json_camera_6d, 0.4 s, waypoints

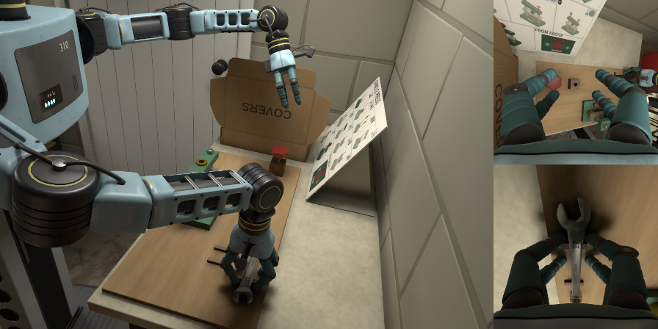R 4 226 713, -7 85 52, -97 -19 18, 29, tips 19 -22 131, 19 22 131, -19 22 131, -19 -22 131. L 122 -174 950, 24 97 8, -18 13 -98, 53, tips 19 35 131, 19 -34 131, -19 -34 131, -19 34 131. Base. Camera 1443, 7 -85 -52
{"right": {"position": [0.004, 0.226, 0.713], "rotation": [-0.250, 0.492, -0.834, -0.966, -0.189, 0.178], "gripper": 0.029, "thumb": [0.019, -0.022, 0.131], "index": [0.019, 0.022, 0.131], "middle": [-0.019, 0.022, 0.131], "ring": [-0.019, -0.022, 0.131]}, "left": {"position": [0.122, -0.174, 0.950], "rotation": [0.954, -0.219, -0.204, -0.179, 0.128, -0.975], "gripper": 0.053, "thumb": [0.019, 0.035, 0.131], "index": [0.019, -0.034, 0.131], "middle": [-0.019, -0.034, 0.131], "ring": [-0.019, 0.034, 0.131]}, "base": [0.000, 0.000, 0.000]}

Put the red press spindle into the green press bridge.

{"right": {"position": [0.006, 0.208, 0.701], "rotation": [-0.246, 0.493, -0.835, -0.967, -0.188, 0.174], "gripper": 0.029, "thumb": [0.019, -0.022, 0.131], "index": [0.019, 0.023, 0.131], "middle": [-0.019, 0.022, 0.131], "ring": [-0.019, -0.023, 0.131]}, "left": {"position": [0.109, -0.117, 0.992], "rotation": [0.750, -0.282, 0.598, 0.659, 0.244, -0.711], "gripper": 0.053, "thumb": [0.019, 0.035, 0.131], "index": [0.019, -0.035, 0.131], "middle": [-0.019, -0.035, 0.131], "ring": [-0.019, 0.035, 0.131]}, "base": [0.000, 0.000, 0.000]}
